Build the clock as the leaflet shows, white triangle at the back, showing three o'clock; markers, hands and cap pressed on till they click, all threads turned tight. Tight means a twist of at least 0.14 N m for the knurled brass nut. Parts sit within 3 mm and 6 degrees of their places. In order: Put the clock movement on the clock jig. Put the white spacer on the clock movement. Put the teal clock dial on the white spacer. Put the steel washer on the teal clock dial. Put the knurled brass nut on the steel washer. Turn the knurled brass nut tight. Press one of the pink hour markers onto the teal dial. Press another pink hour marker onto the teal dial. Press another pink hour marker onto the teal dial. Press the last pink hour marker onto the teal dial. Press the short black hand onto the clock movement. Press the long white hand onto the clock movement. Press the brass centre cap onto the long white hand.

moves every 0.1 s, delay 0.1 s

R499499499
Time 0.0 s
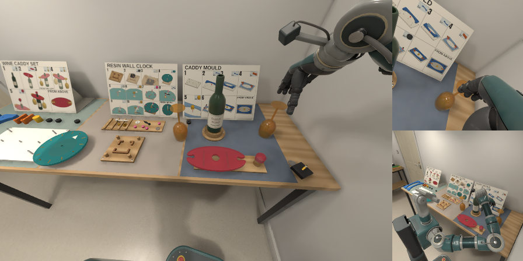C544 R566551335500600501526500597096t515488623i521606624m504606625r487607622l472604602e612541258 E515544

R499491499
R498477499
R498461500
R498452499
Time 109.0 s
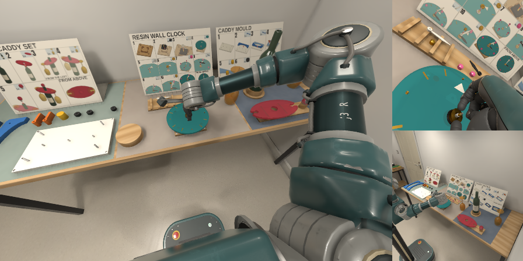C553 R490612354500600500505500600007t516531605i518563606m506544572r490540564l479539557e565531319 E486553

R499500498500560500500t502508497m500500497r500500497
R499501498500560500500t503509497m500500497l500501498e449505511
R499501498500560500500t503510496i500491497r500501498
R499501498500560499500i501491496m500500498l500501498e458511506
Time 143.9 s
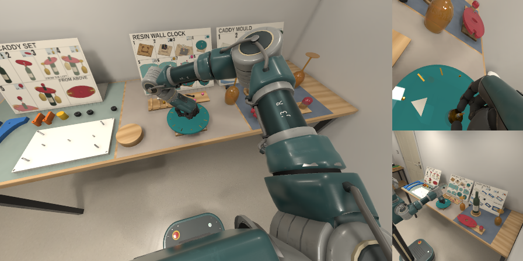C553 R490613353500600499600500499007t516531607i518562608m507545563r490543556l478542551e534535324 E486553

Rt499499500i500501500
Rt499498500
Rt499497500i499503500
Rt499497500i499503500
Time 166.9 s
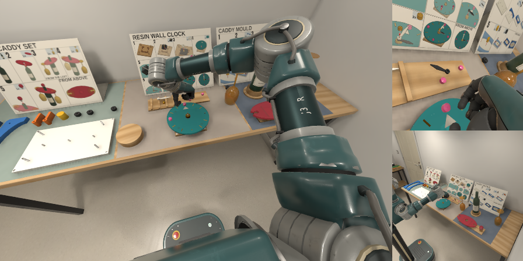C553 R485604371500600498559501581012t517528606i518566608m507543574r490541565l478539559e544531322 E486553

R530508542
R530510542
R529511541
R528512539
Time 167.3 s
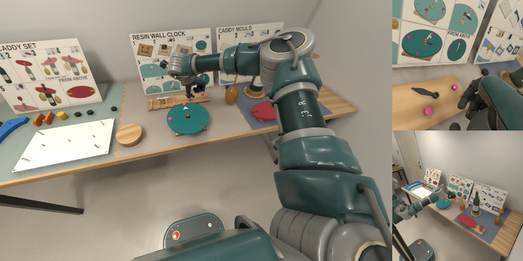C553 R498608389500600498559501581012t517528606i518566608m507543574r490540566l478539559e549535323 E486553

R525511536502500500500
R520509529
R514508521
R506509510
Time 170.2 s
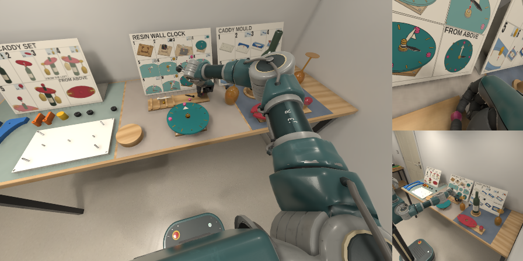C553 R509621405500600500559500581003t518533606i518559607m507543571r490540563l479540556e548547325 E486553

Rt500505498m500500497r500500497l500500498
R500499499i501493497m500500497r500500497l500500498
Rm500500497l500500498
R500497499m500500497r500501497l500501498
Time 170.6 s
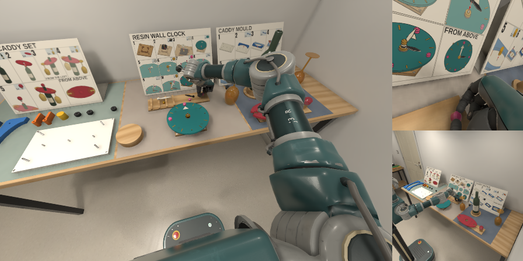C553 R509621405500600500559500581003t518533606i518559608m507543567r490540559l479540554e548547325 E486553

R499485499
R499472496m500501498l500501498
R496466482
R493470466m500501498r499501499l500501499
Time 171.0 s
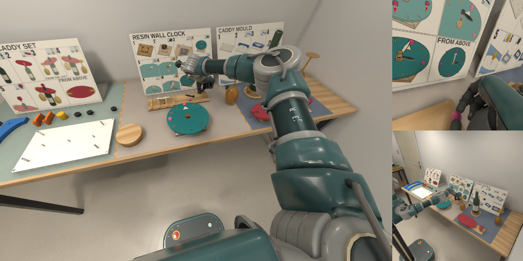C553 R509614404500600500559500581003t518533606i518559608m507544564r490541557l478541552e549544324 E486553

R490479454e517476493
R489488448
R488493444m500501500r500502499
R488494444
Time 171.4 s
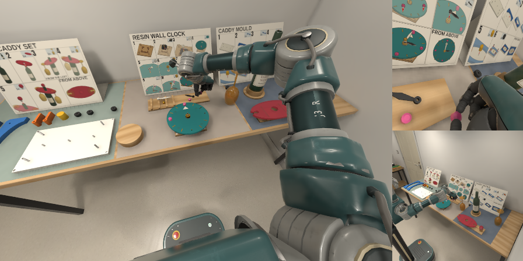C553 R505606385500600501559499581003t518533606i518559608m507544563r490542556l478542551e557534321 E486553

R488496444
R488498444
R487500443
R487502443
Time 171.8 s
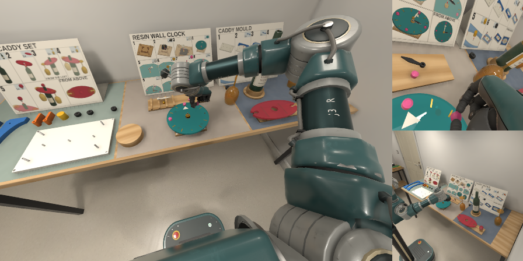C553 R501605362500600501559499581004t518533606i518559608m507545563r490543556l478542551e561529319 E486553

R488503445e493495500
R488503448e490495501
R490503457499500500500e489497502
R493503468
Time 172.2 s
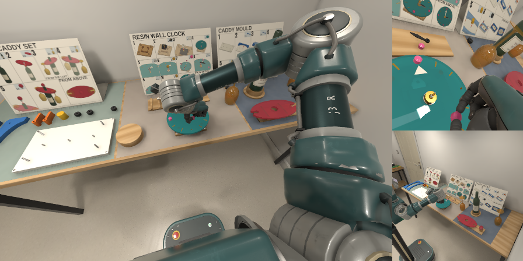C553 R496606339500600500559499581004t518533606i518559608m507545563r490543556l478542551e557527320 E486553

R496506481
R498509490
R498507496
hold
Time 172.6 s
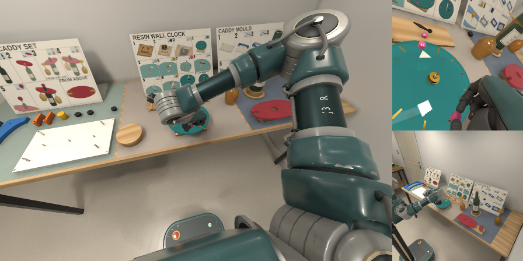C553 R495609334500600500559500581004t518533606i518559608m507545563r490543556l478542551e555528320 E486553

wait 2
R500501499
R500503499
R501505498
R501506498
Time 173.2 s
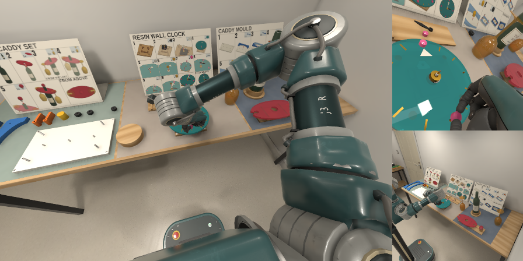C553 R495609334500600499559500581004t518533606i518559608m507545563r490543556l478542551e555529321 E486553

R500506498
R499505499
R499505499
R499504499
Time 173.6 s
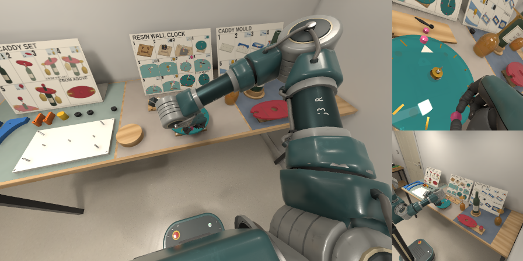C553 R495612334500600499559500581004t518533606i518559608m507545563r490543556l478542551e555530321 E486553

hold
hold
hold
R499499500t500507497i502491495
R499500501t500508496
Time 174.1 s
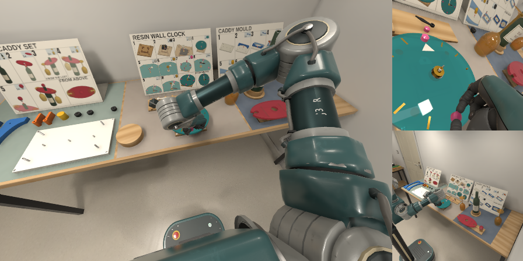C553 R495613334500600499559500581004t518533606i518559608m507545563r490543556l478542551e554531321 E486553

R499502502t501509496i502489494
R499505501
R499508501
R499510501
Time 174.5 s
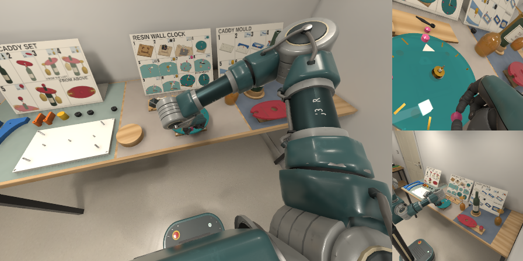C553 R495613335500600500559500581004t516533606i518559608m507545563r490543556l478542551e554531322 E486553

R499510501
R500508501i502490496
R500503500
R500499499
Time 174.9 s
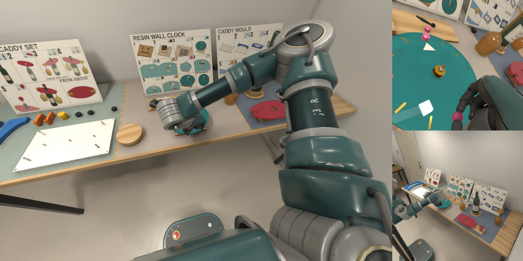C553 R495614335500600500559500581004t516533606i518559607m507545563r490543556l478542551e554532323 E486553

R500497498
R500496498
hold
hold
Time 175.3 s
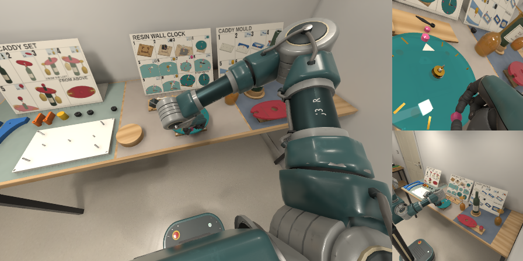C553 R495613334500600499559500581004t517533607i519558608m507545563r490543556l478542551e554531321 E486553

hold
R499500499t501505497i501495497
R499501499t499500500i500499500
Rt500499500i500501500
R499500499t500498500i500502500
Rt501497500i500502499
Rt500496501i499503500
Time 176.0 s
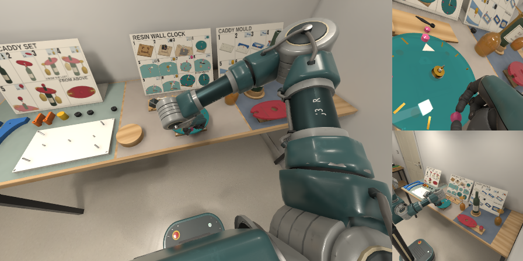C553 R495613334500600499559500581006t516531607i519560609m507545563r490543556l478542551e554531321 E486553

Rt500494501i499507500m500499504r500498504l501498502
R500499499t500497500i499505500m500498507l500499503
Rt500500499m500498507r500498507l501498506
R500497499m500500506l500499504
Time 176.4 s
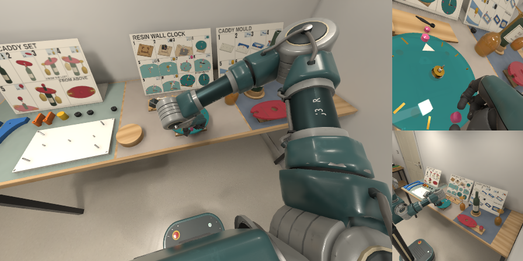C553 R495613334500600499559500581013t517526607i518566608m507544568r490541559l478541553e554531321 E486553

R499487499t501501499i500500499m500500505r500500503
R499476501r500500502l500500502
R498472514500503500500r500500502
R497477529500507500500r500500502
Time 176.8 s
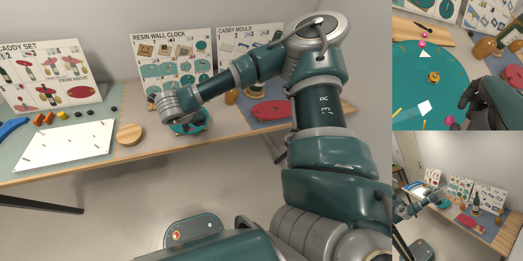C553 R495607335500600500559500581012t517528606i518566607m507543574r490541564l478540557e556528320 E486553

R496486542500510500500r500500502l500500501
R495495548500511499500
R495500550500511499500
R495502549501511500500l501500501e480507505
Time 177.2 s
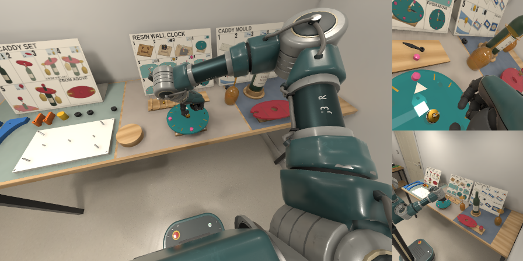C553 R494602353501600499570500571012t518528606i518566607m507543574r490541566l478540559e554527320 E486553

R496504549501511500500
R496505549501511500500
R495507549501510500500
R495509548502510500500
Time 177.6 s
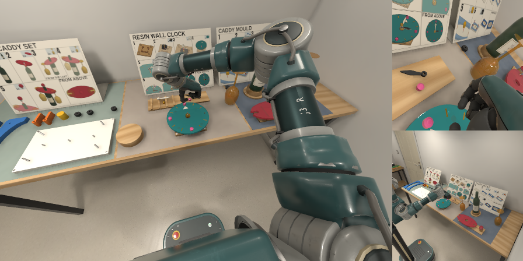C553 R492604374500600498580501559012t518528606i518566607m507543574r490541566l479540559e544531323 E486553

R495512544502510500500
R496516536501509500500
R497519521501505500500
R499520508
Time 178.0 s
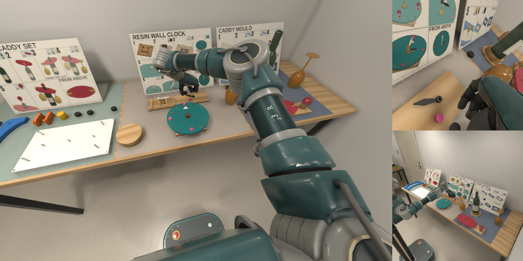C553 R491609391500600498588501548012t518528606i518566607m507543574r490541566l479540559e530541324 E486553

R500517501
R500513499
R499507498
hold
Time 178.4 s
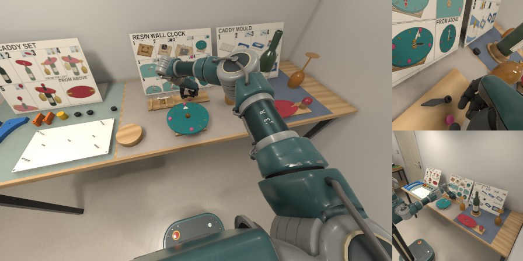C553 R491616392500600499588500548012t518528606i518566607m507543574r490541566l479540559e527546324 E486553

hold
hold
R500503499
R501507499
R501510498
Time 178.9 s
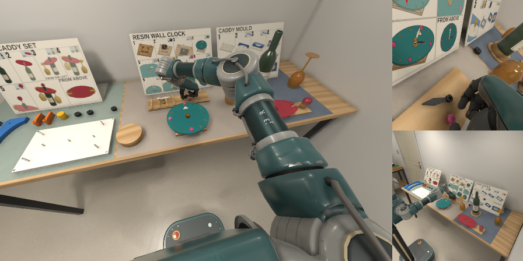C553 R491617393500600499588500548012t518528606i518566607m507543574r490541566l479540559e527546325 E486553

R500510498
R500508498
R499505499
hold
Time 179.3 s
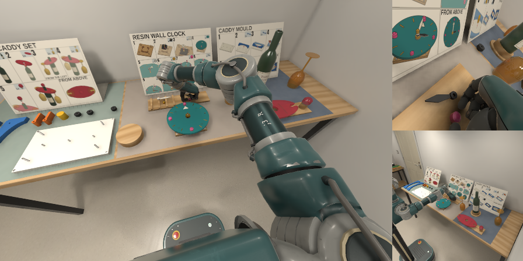C553 R491621392500600499588500548012t518528606i518566607m507543574r490541566l479540559e527549325 E486553

hold
hold
Rt500505500i500495500
hold
R500500499
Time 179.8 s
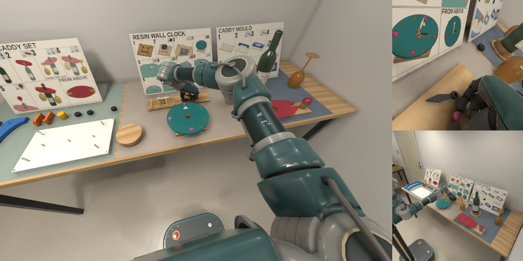C553 R491621392500600499588500548009t518530606i518564608m507543574r490541566l479540559e527549325 E486553

Rt500502500i501495500
hold
Rt500498500i500499500
Rt500500498i500499498m500500499r500500499l500500499
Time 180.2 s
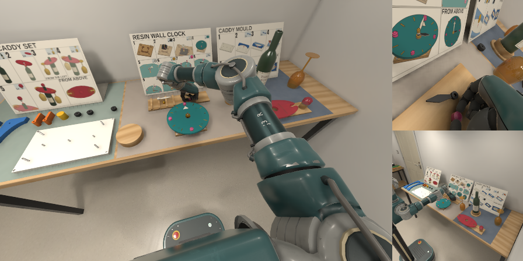C553 R491621393500600500588500548004t518532607i518560608m507543574r490541566l479540559e527549325 E486553

Rt500503497i500497497m500500497r500500497l500500497
Rt501505498i501496498
Rt501505499i501495499m500500497r500500497
R500498498i501494498m500500497r500500497l501501498
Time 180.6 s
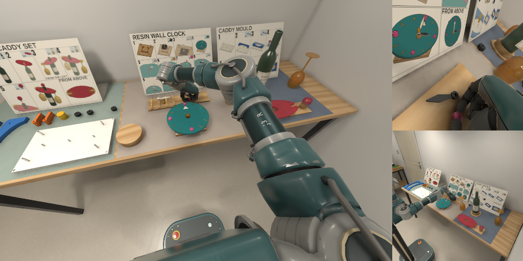C553 R491621393500600499588500548003t518533605i518560607m507543571r490541563l479540557e527549325 E486553

Rt500505499m500500497l501501498
Ri501493497m500500497r500500497l501501498
Rt500506498m500500497r500500497l500500498
hold
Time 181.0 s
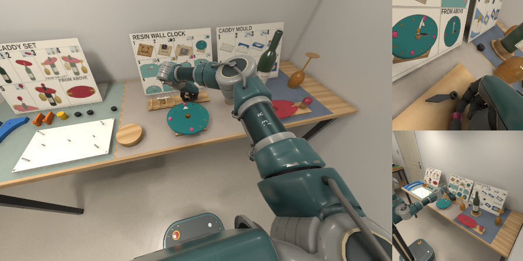C553 R491621392500600499588500548003t518533606i518559608m507543568r490541560l479541554e527549325 E486553

R499492499m500500497r500501497l500500498
R499478499
R504467491t500504498i501494497m500501498l500501498
R513466476t500502499i501496498r499501499
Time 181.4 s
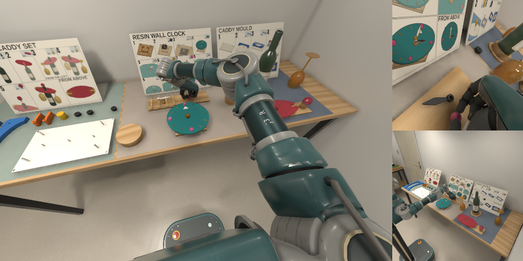C553 R491615392500600500588500548003t518533606i518559608m507544564r490541557l479541552e527547324 E486553

R521474463t499502499i500497498m500501500r499501500l500501500
R526484455i501496498m500500501r500501501l500500501
R527493451t500503499
R527497451
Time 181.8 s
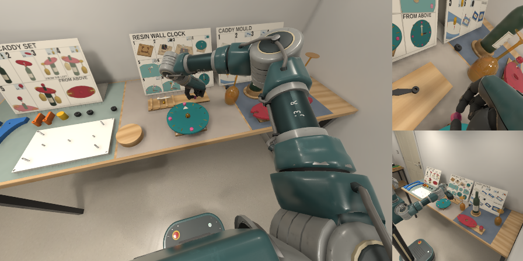C553 R500606377500600500588500548003t518533606i518559608m507544564r490542557l478542552e543536324 E486553

R524500456m500500501
R519501465t500503498r500500501l501499501e525493493
R512503477m500500501r500499501
R506507487m500500501
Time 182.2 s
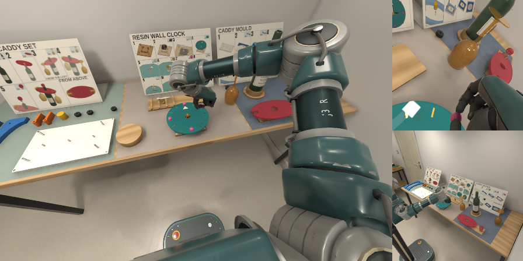C553 R509606361500600500588500548003t518533606i519559608m507544565r490542558l479541553e558531320 E486553

R502509494
R500505498499500500500t499502499i500497498
hold
Rt500502499
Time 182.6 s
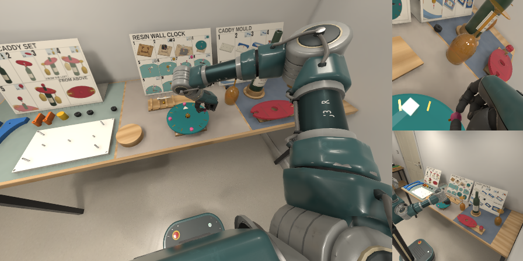C553 R510609359500600499588501548003t518533606i518559608m507544566r490541559l479540553e560532320 E486553

hold
R499501499
R499503499
R499505499499500500500
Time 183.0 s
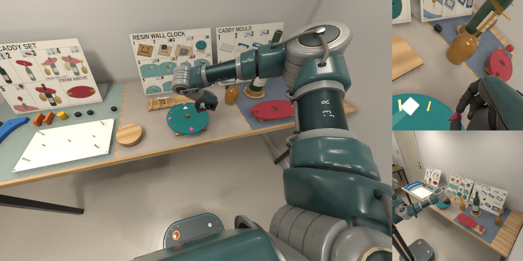C553 R510609359500600499588501548003t518533606i518559608m507544566r490541559l479540553e560532320 E486553

R499506499
R499506498
R500505498
R500505499
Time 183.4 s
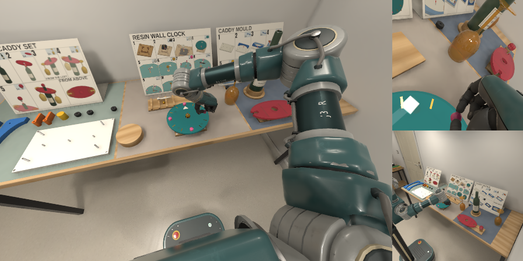C553 R510612359500600498588501548003t518533606i518559608m507544566r490541559l479540553e560533321 E486553

hold
R499501499
hold
hold
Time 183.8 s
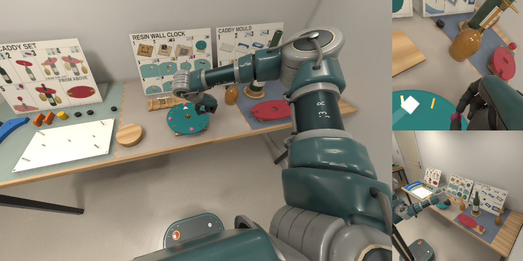C553 R510613359500600498588501548003t518533606i518559608m507544566r490541559l479540553e560534321 E486553

R498500498i501496498
R496500498t500503499i501495498
R496502498m500500499r499501499
R496505498i501494497l500501499
R497508498t500503499
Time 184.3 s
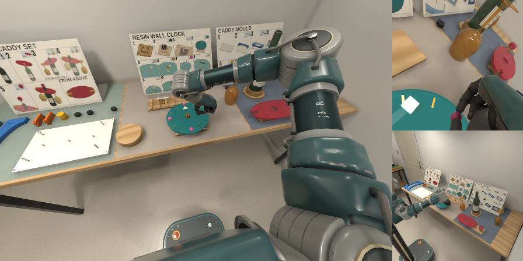C553 R509613359500600498588501548003t518534606i518560608m507544566r490542559l479540553e559534321 E486553

R497510498t500503499i501492496m500500499r500500499
Rt500503499
Rt501504500i502490496
R499501498
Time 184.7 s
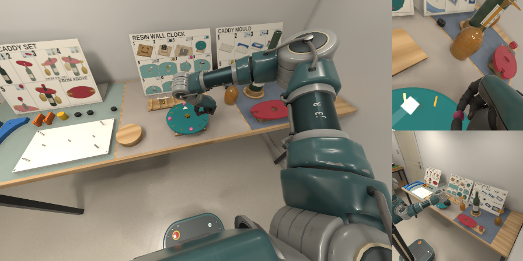C553 R509614359500600499588501548003t518534605i518560607m507544565r490542558l478541552e558535322 E486553

R500497499t501506499i502490496
R500495499t500506498i502489495m500500499r500501499l500500499
R499494499t500507497i502489494
hold
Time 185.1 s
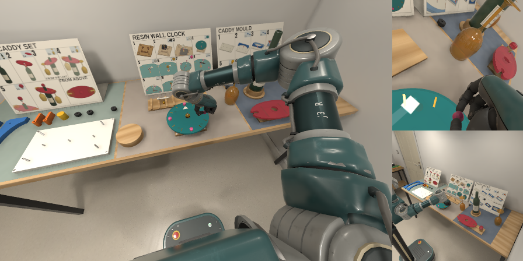C553 R510614359500600498588501548003t518534606i519560608m507544565r490542557l478541552e559535321 E486553

hold
hold
Rt501508497m500501499r500500499
hold
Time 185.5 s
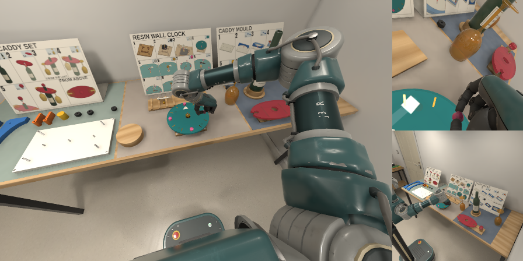C553 R510613359500600498588501548003t518533606i519559608m507544564r490543557l478541551e559534321 E486553

hold
Rt501510496i502488493
R498500498i502488492
R498503498t501511495i501487492
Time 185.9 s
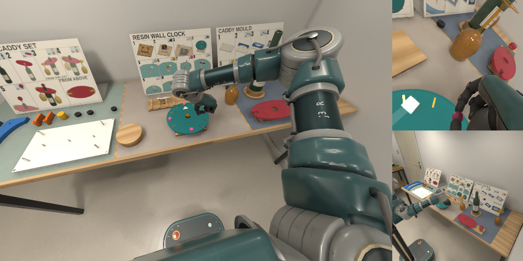C553 R510613359500600498588501548003t518533606i521559608m507545563r490543556l478541551e559534321 E486553

R498505498
R498509499
R498512498
R499511498
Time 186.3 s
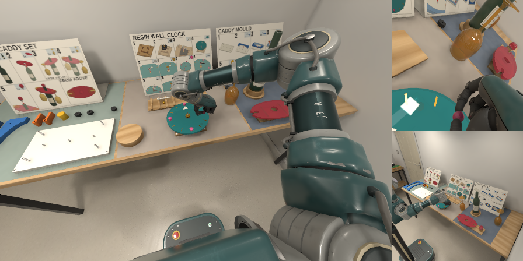C553 R509614359500600498588501548002t518534606i521557607m507545563r490543556l478541551e559535322 E486553

Rt501508497i500494499
R502498499
R503494499i500496499
R502493499t499498503i498507504m499498511r500497510l501498508
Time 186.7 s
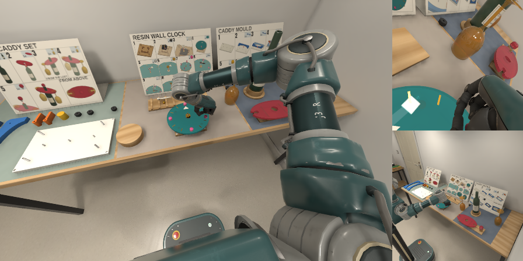C553 R509615359500600498588501548000t518540604i520551605m507545563r490543556l478541551e559536322 E486553

R500492499i499506503
hold
Ri499502501m500500502r500500502
Rt500499500m500501501r500501501
